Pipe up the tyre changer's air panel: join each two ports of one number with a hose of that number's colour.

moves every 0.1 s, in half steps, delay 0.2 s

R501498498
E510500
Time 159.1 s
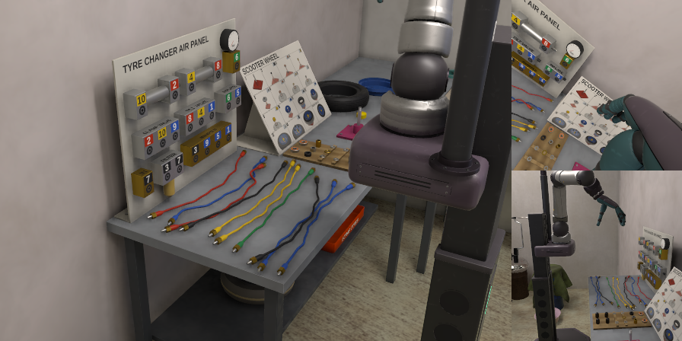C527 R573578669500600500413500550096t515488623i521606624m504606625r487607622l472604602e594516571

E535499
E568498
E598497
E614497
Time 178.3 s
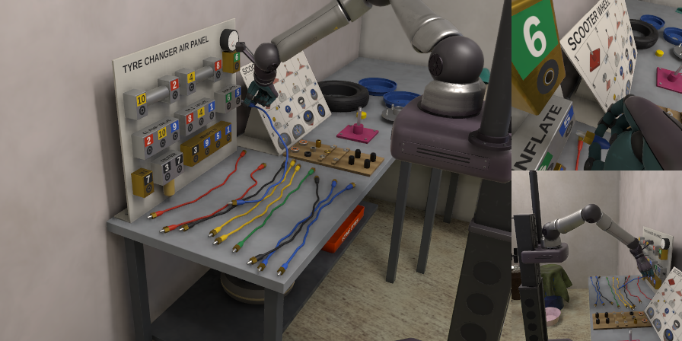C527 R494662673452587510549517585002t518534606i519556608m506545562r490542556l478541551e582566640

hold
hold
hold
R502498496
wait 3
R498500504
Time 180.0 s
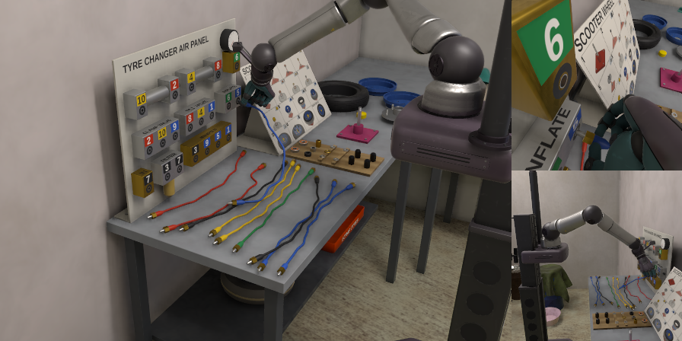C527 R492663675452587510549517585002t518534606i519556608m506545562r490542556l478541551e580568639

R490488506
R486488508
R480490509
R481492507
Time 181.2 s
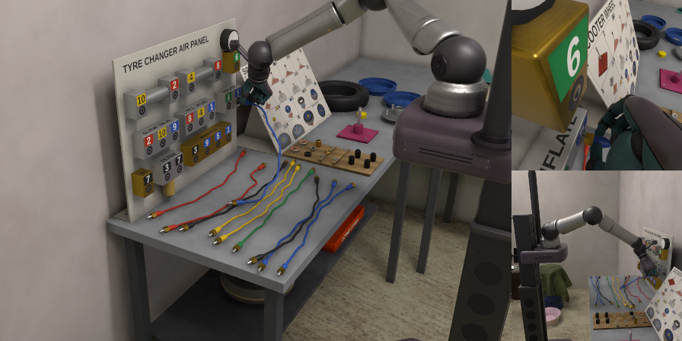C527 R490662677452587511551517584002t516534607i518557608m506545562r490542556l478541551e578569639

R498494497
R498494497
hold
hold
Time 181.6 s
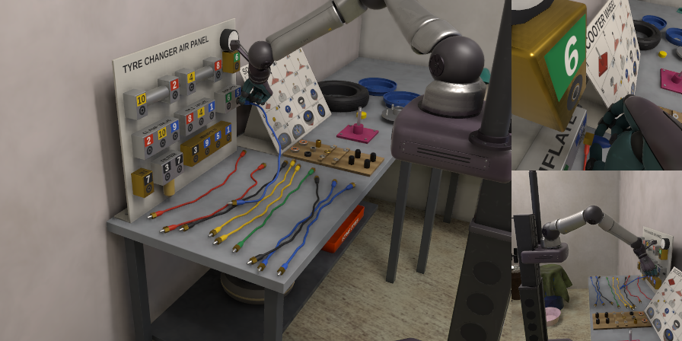C527 R490662677452587511550517585002t517534607i518557608m506545562r490542556l478541551e579568639

R497492495t503518489i504483489
R494490494t503521487i504480487
R493490495t503521486
R490490499
R487490501i504479486
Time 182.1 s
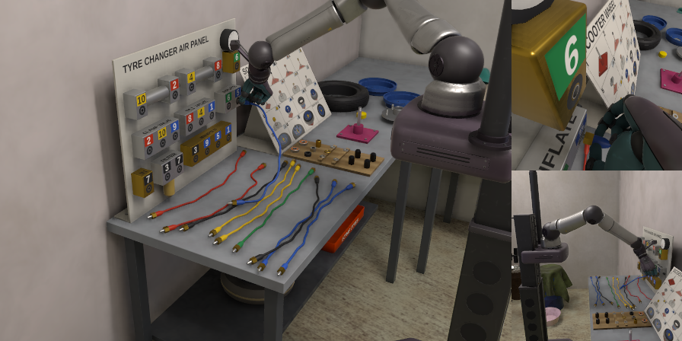C527 R490662676452587511550517585002t517534607i518557608m506545562r490542556l478541551e579568639

R481490504
R476490507
R473490509
hold
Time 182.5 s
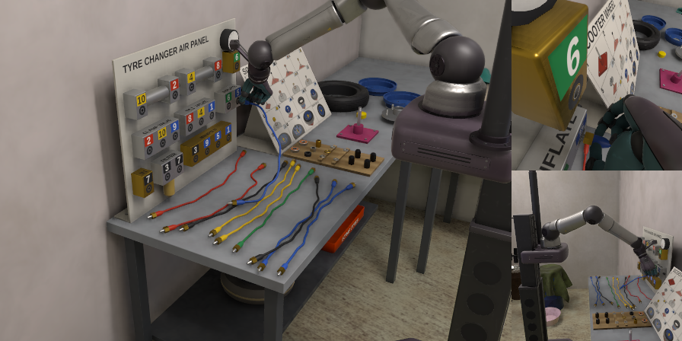C527 R490662676453587510551517585002t517535607i519557608m506545562r490542556l478541551e578569639

R480490505
R487492501
R492492498
R497492495
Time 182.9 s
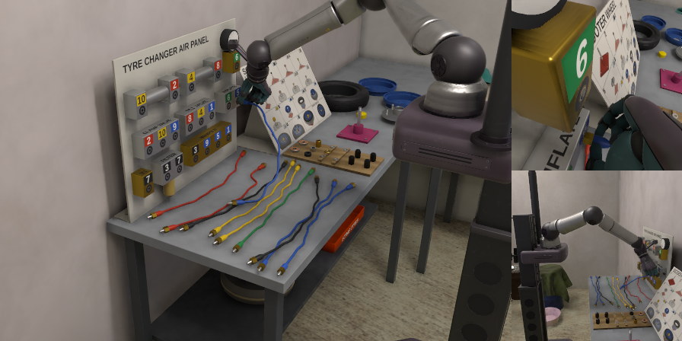C527 R489662677453587511551517584002t517535607i518557608m506545562r490542556l478541551e577569639

R500492493
R500492493
R500492493
hold
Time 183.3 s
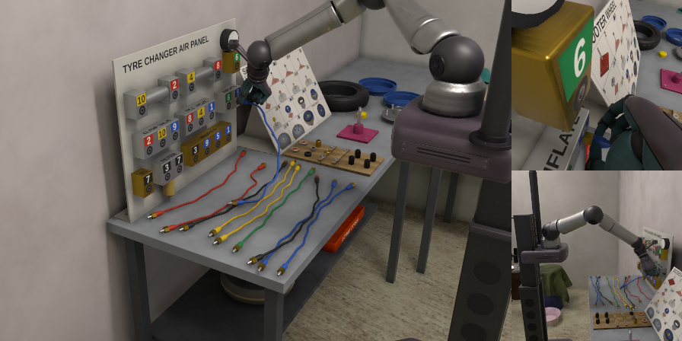C527 R489662677452587511550517585002t517535607i519557608m506545562r490542556l478541551e578568639

hold
R502498496500500500500
hold
hold
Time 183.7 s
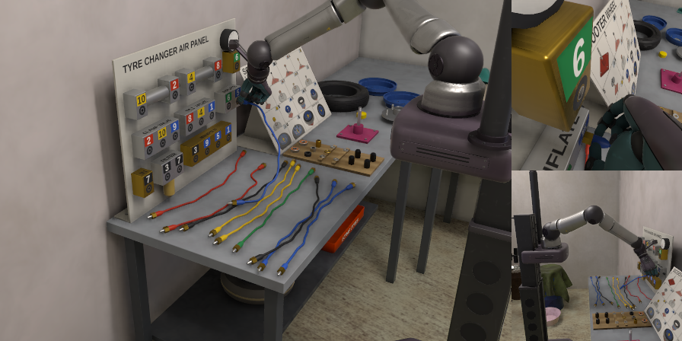C527 R489662677452587511550517585002t517535607i519557608m506545562r490542556l478541551e578568639

R502496496
R502498499
hold
hold
hold
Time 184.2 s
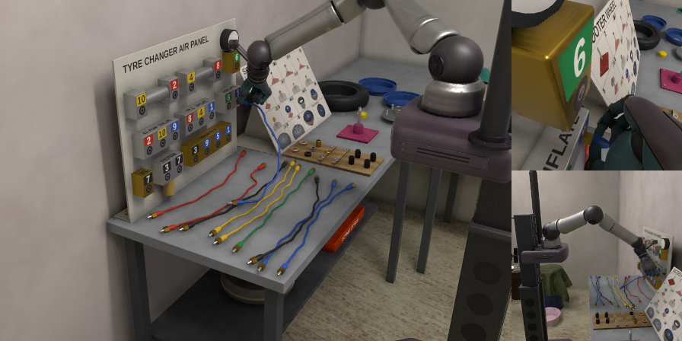C527 R490662677453587510550517585002t518534607i519557608m506545562r490542556l478541551e578568639

Rt503521487i504481486
Rt501511494i502490494
Rt500499500i500499500
Rt500497500i500502500
Rt500495501i499504500
Rt499493500i498509499m500499503r500499502l500499502
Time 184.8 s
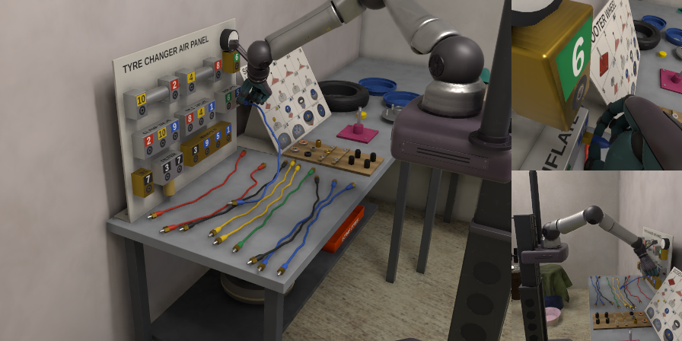C527 R490662677452587511550517585002t518534608i520557609m506545562r490542556l478541551e578568639

Ri498509499m500498507r500499504l501497503
Rt500499498i499505499m500498507r500497505l501498505
Ri500501500m500499507r500499506l500500504
Rt500502499i500499500m500500505l500500503
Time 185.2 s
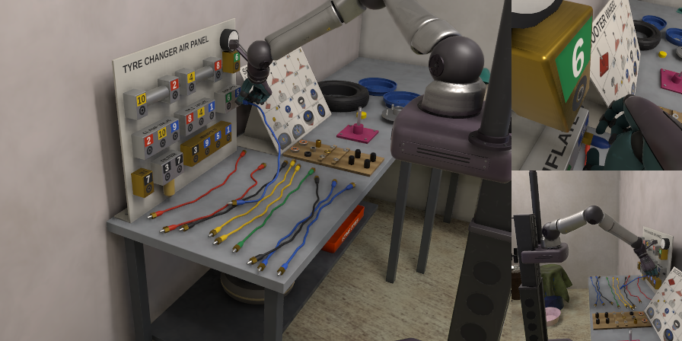C527 R490662677452587511550517585013t517526608i518565608m506544566r490541558l478540553e578568639

Rr500501503
Rm500501502r500500502l501499502
Rr500500502
R509492492l500500502
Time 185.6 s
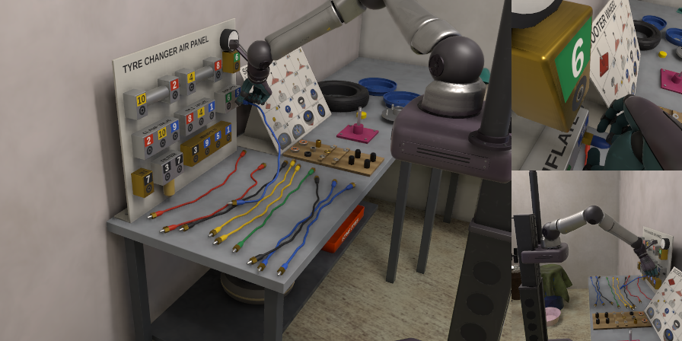C527 R490662677452587511550517585012t518528606i517566608m506543573r490540564l478539557e578568639

R521484484501498502500
R537474467503494501500
R553470448507490500500
R554480422512484500500
R547496397516476500500
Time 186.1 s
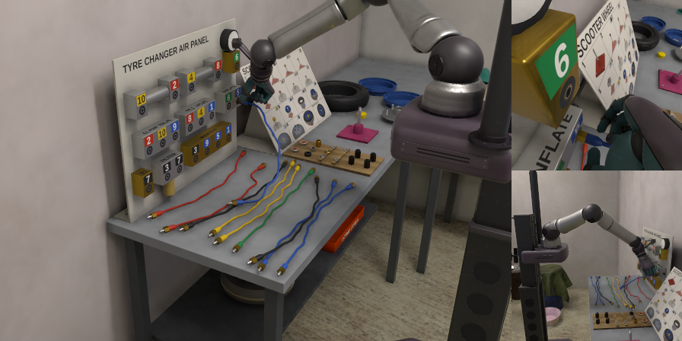C527 R492660675452587511549517585012t517528607i517566608m506544574r490540566l478539560e581565639

R527516383517470502500e498480489
R511532376516466504500e481504495
R499546378513466506500e470524501
R494554381508466507500e463538503
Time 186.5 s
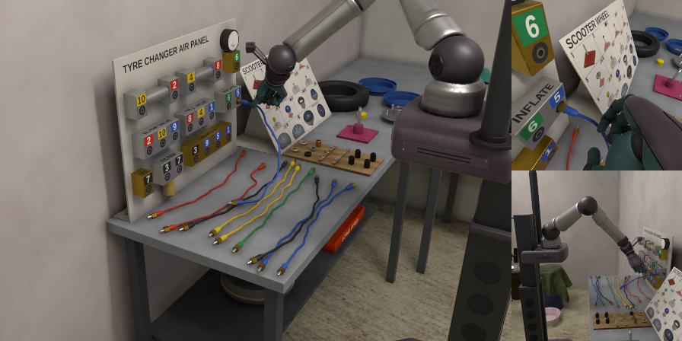C527 R500658659450586512538509592012t517528607i517566608m506544574r490540566l478539560e585557636

R490560383504466507500e460550507
R494564386501466506500
R493568388499466505500
R493574393499466503500
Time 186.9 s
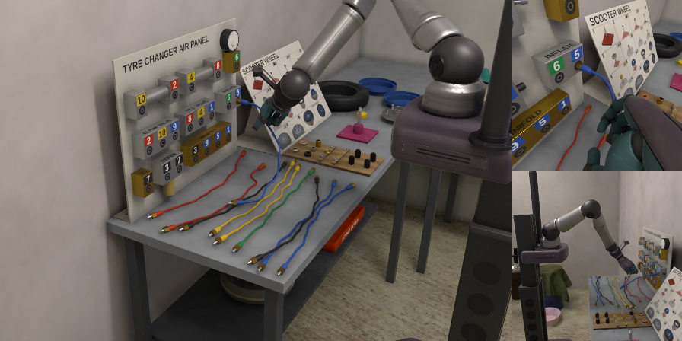C527 R499666641446584508521504598012t517528607i517566608m506544574r490540566l478539560e579562637

R491580397503464501500
R489584400503462498500e443578489
R485586410504464495500e445582485
R481588419506468494500
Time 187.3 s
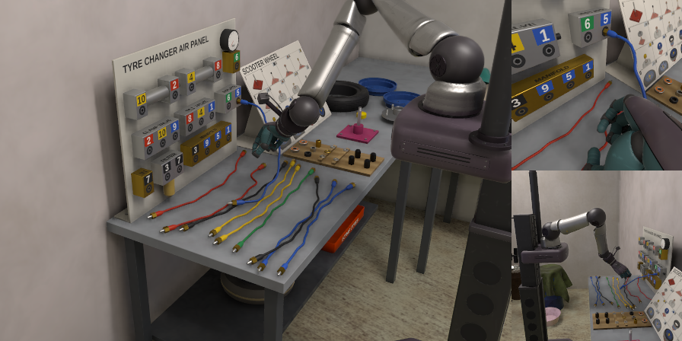C527 R497680619443582495497504600012t517528607i517566608m506544574r490540566l478539560e570573637

R476582435507476492500
R477572456507486492500
R482548476505494493500
R491526489
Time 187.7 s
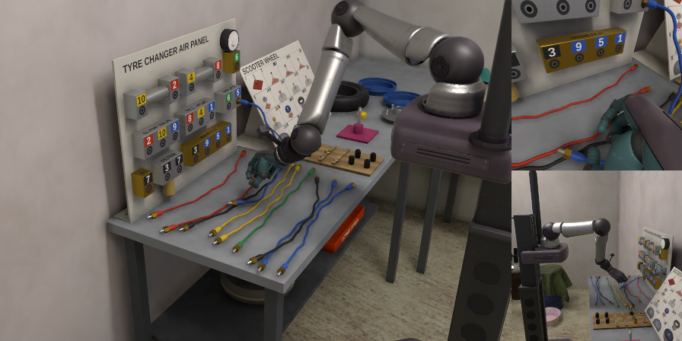C527 R494695604448584487478501598012t517528607i517566608m506544574r490540566l478539560e560587633

hold
hold
hold
R503498501
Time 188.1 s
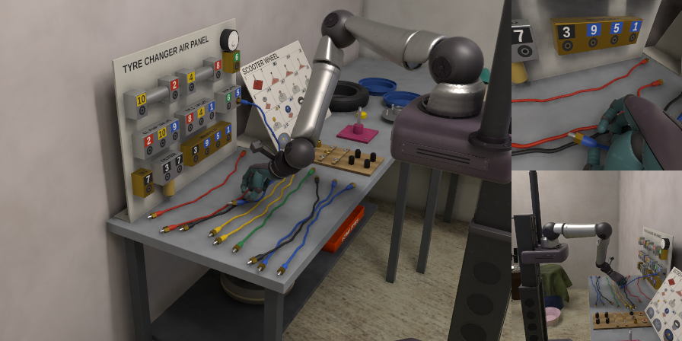C527 R492702601451586487475500597012t517528607i517566608m506544574r490540566l478539560e555592630

hold
R503498501
R502498503
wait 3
R502500499
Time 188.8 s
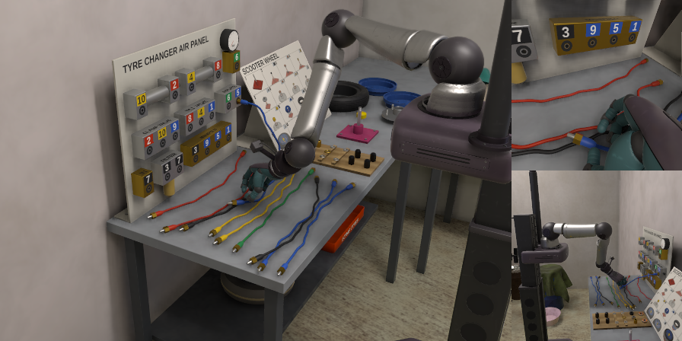C527 R492702601451586487475500597012t517528607i517566608m506544574r490540566l478539560e555592630

R496508498
R492518498500502500500
R485528497
R482532497
R483530498
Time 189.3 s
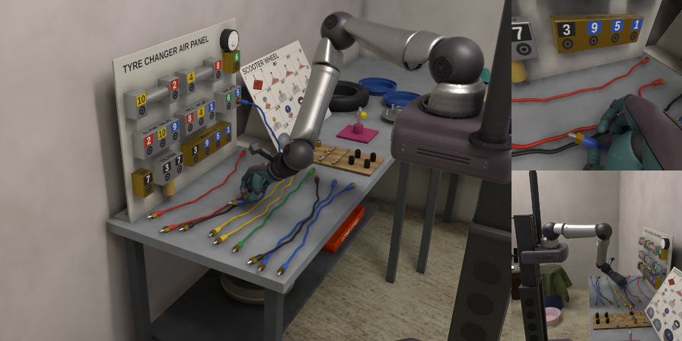C527 R491704601451586488476500597012t517528607i517566608m506544574r490540566l478539560e555593629

R486522499
R493514500
hold
hold
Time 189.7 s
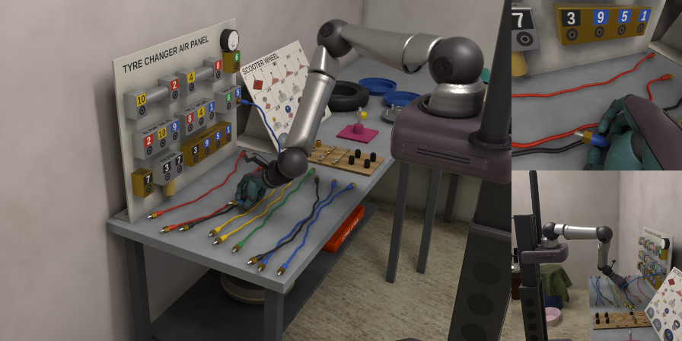C527 R487709601451586488476500597012t517528607i517566608m506544574r490540566l478539560e552598627

Rl501500500
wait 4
R502500499
hold
hold
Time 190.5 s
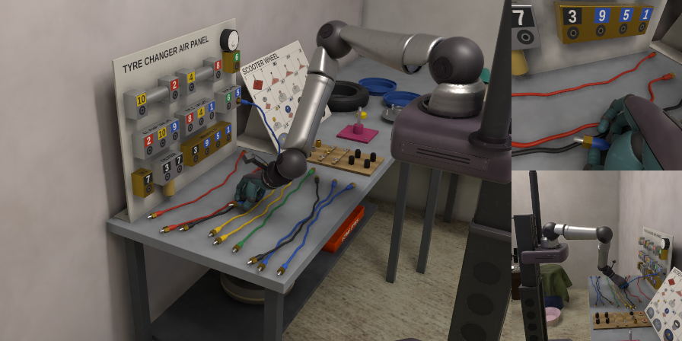C527 R487709601451587488476500597012t517528607i517566608m506544574r490540566l479539560e552598627

hold
Rt500505500i500495500
hold
Ri500495500
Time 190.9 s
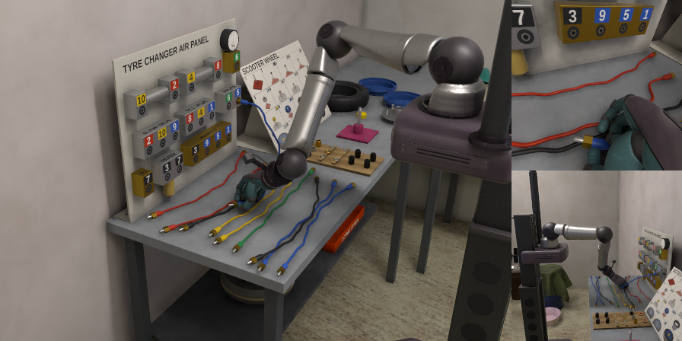C527 R487709601451587488476500597012t517528607i517566608m506544574r490540566l479539560e552598627

Rt500497500i501495500
Ri501495500
Ri501495500
Ri500495500
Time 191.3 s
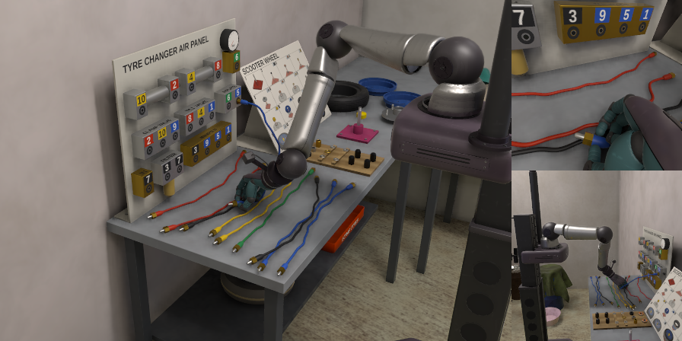C527 R487709601452587488476500597006t517530607i518559608m506544574r490540566l479539560e552598627

Ri500495500
Rt500501500i500499500
Rt501507497i501495496m500500499r500500499l500500499
Rt501514495i502489493m500500497r500500497l500500497
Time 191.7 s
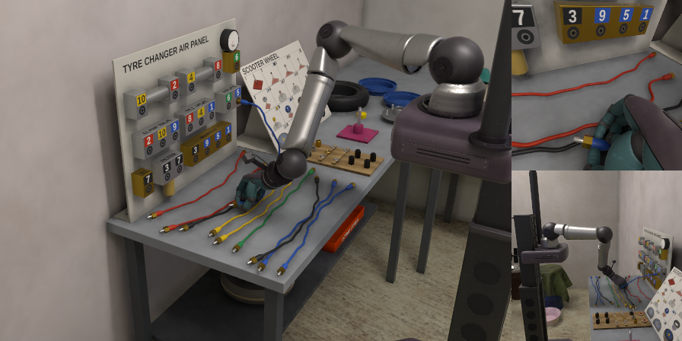C527 R487709601451587488476500597007t517528607i519555609m506544574r490540566l479539560e552598627

Rt501517491i503485490
Rt501516491m500500497r500500497
Rt502517490i501484490m500500497r500500497l501501497
Rm500500497
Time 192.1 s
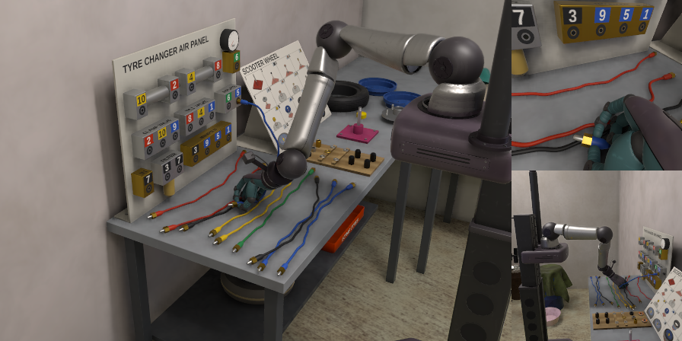C527 R487709601451587488476500597003t518531608i521555608m506544571r490540563l479539557e552598627

Ri503483490m500500497r500500497
Rm500500497r500500497l500500498
hold
Rt501517489m500500497r500501497l500500498
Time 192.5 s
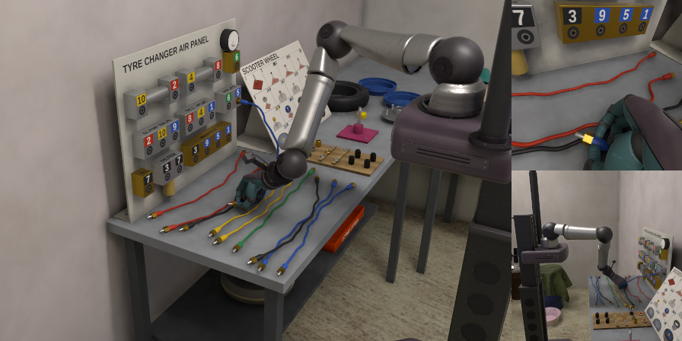C527 R487709601451586488476500597002t518532608i519555608m506544567r490540560l479540554e552598627

hold
R500490500500502500500
R501472502500506500500i504483489m500501498r499501499l500501499
R505446513500516500500
R512422532497526499500e522444517
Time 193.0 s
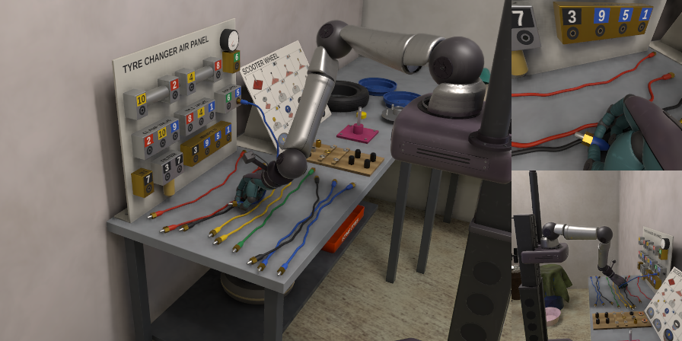C527 R487709601451586488476500597002t518532608i519555609m507544564r490541557l479540552e552598627

R518414559494534497500r500502499l500501499e540436530
R521420585491540496500
R525434603488542495500
R526448617485544495500
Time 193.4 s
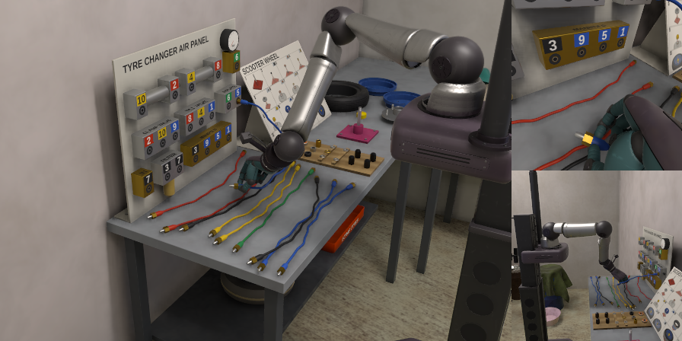C527 R489696607451587494492503600003t518532608i519555609m506545563r490543556l478541551e555590629

R517456622485544495500e555458528
R501462622485546495500e543476522
R476474611487546494500e514498508
R452490597490544494500e486522496
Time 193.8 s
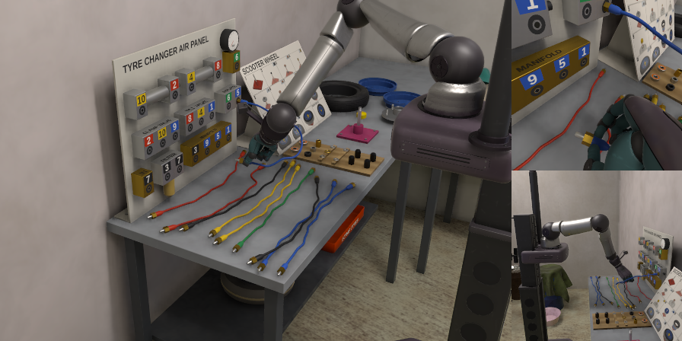C527 R492687628452588500519511598003t518532608i519555609m506545563r490543556l478542551e565580635

R437506576491538496500
R439516554495532499500
R455518533497522502500
R474512515
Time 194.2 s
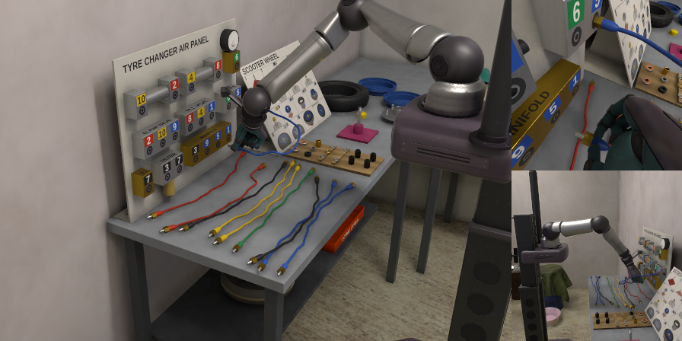C527 R484686644456590505543516589003t518532608i519555609m506545563r490543556l478542551e565582636

R491504505
hold
hold
R500498504500498500500
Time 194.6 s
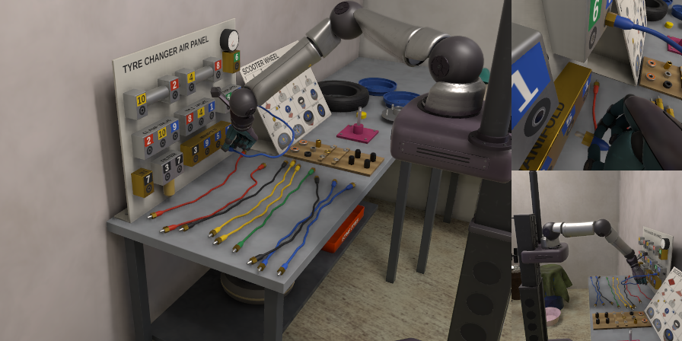C527 R479688648456589508549517585003t518532608i519555609m506545563r490543556l478542551e561587634

R500496512500496500500
R498496513
R496498509
R494498506
R493498504
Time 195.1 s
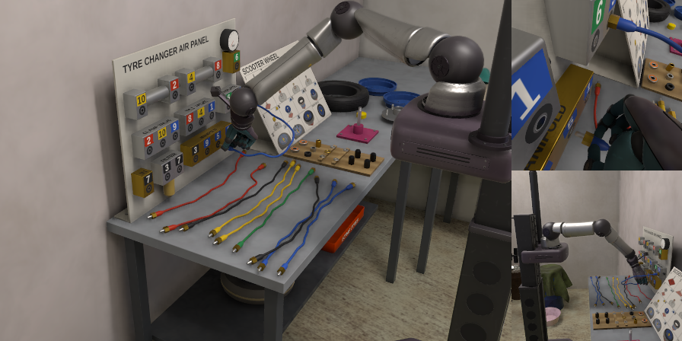C527 R479688649455589507548517586003t518532608i519555609m506545563r490543556l478542551e561587634

R493498504
R495498503
R493496504
R494492506
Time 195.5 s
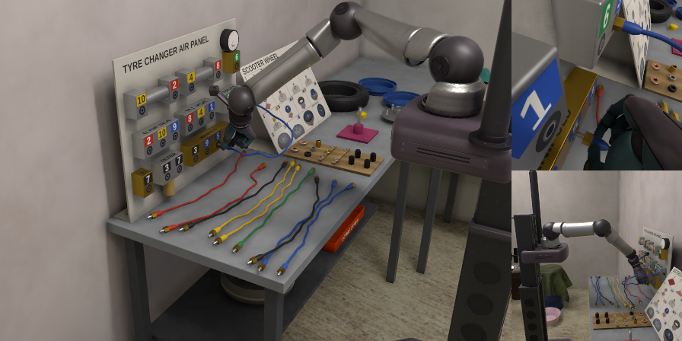C527 R478688650455589507548517586003t518532608i519555609m506545563r490543556l478542551e560587633

R491492508
R487494510
R483494510
R483494510
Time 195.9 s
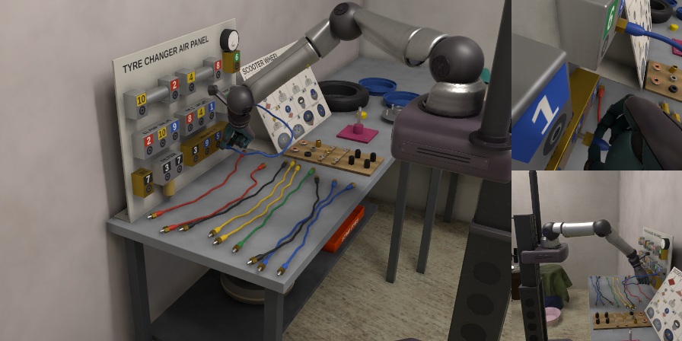C527 R477688650456589507548517586003t518532608i519555609m506545563r490543556l478542551e560588633

R479492512
R476492511
hold
hold
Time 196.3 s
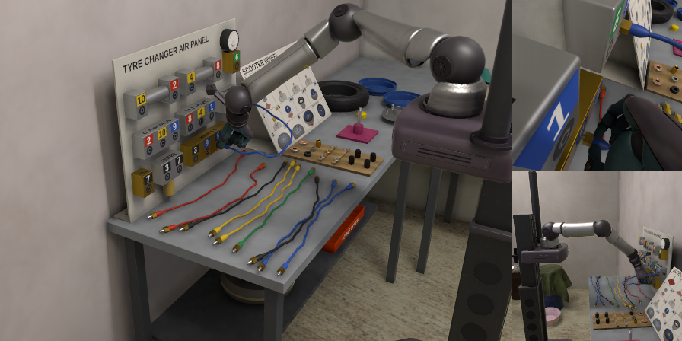C527 R476688651456590507548517586003t517533608i519555609m506545563r490543556l478542551e559589633

R490494503
R498496501
R503496498
R507496496
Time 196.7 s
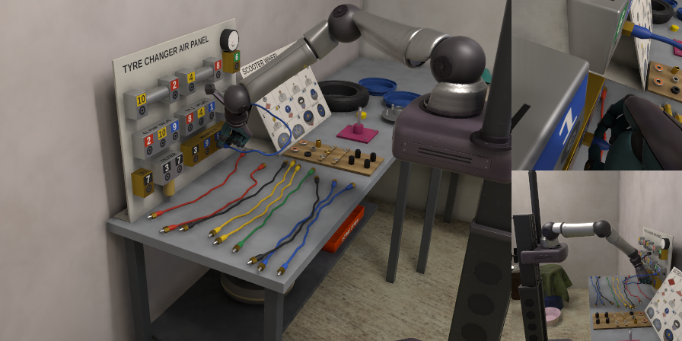C527 R475687652456589507548517586003t517533608i519555609m506545563r490543556l478542551e559589632

hold
hold
hold
Rt501513493i503486492
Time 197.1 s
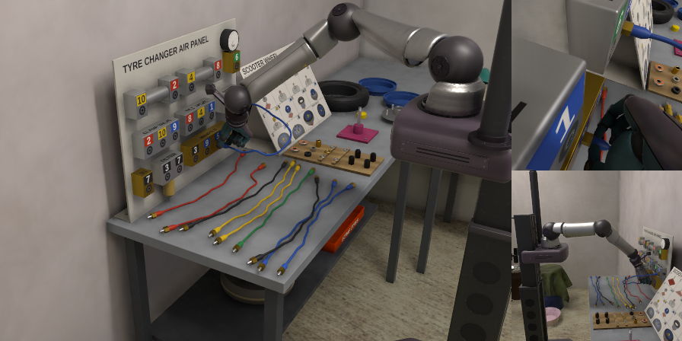C527 R475687651455589507548517586003t518533608i519555609m506545563r490543556l478542551e559588633

Rt500505498i501495498
Rt500499500i500501500
R505498497t500496501i500503500
Rt500495500i500505499
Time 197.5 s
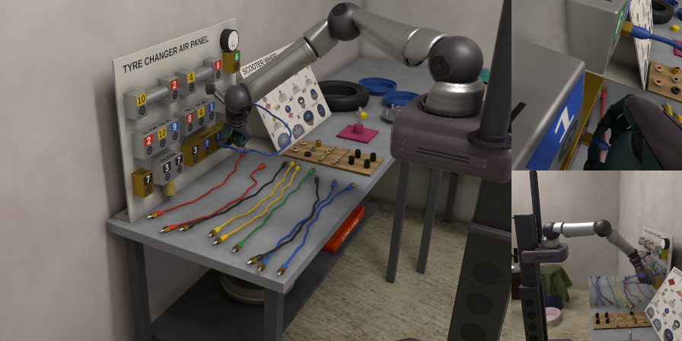C527 R475687651456589507548517586003t518532609i519555609m506545563r490543556l478542551e559588633

Rt499492500i498511499m500499505r500498504l500499504
Rt499498498m500499506l500499503
Rt499502498i499505499m500500506r500498507l501498506
Rm500500506r500499504l501499502
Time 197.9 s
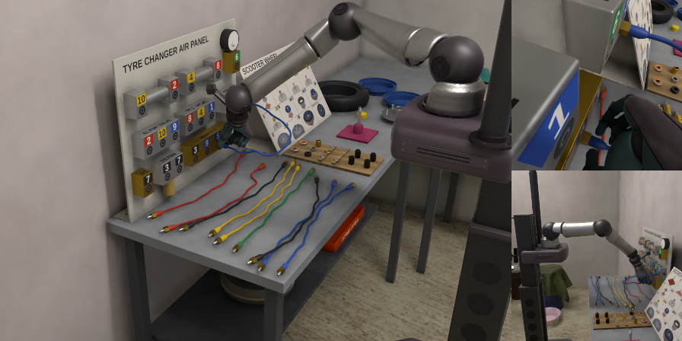C527 R476687651455589507548517586014t518525609i518564608m507544565r490542558l478541552e559588633

Rt500502499m500500505r500500504l501498503
Ri500499500m500499504r500500502l501499503
Rr500500502l500500503
R503498498r500500502l500500502
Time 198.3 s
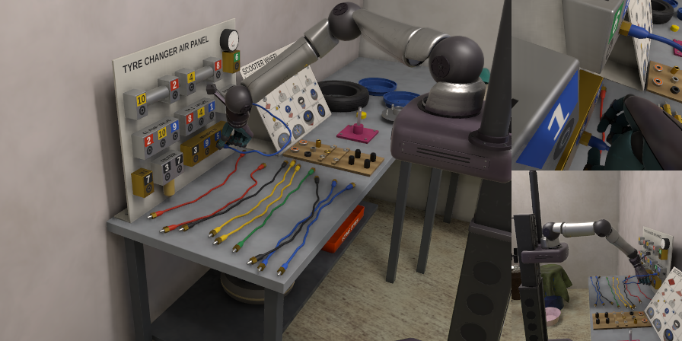C527 R476687651455589507548517586012t517528607i517566607m507544572r490541563l479539557e560588633

R512490493m500500501
R522482483501498502500r500499501
R533470458502496503500
R535464433505496504500e514464504
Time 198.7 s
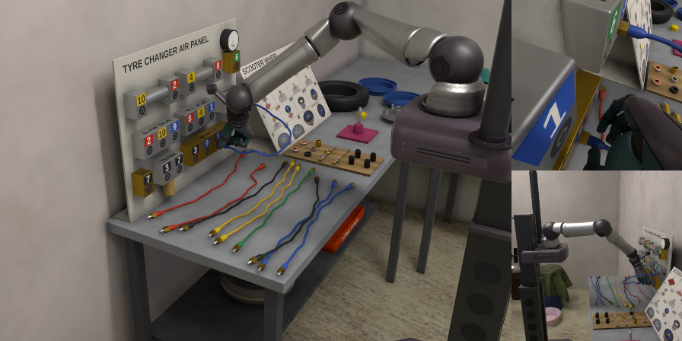C527 R477687650455589507548517586011t517528606i517566608m507543574r490541565l479539559e560587633

R519466406506492503500
R498474388507490505500
R474488379507486505500
R459500378507484505500
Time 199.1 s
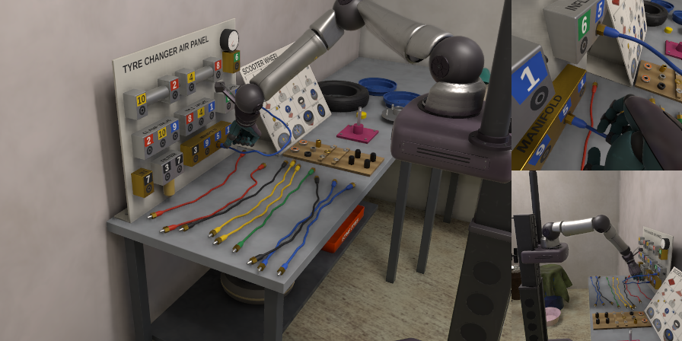C527 R481682641453588508545516588011t517528606i517566608m507543574r490540566l479539559e562581634

R450512381506482503500e433526449
R446520383504482502500
R446528386504482502500
R447534388505480501500
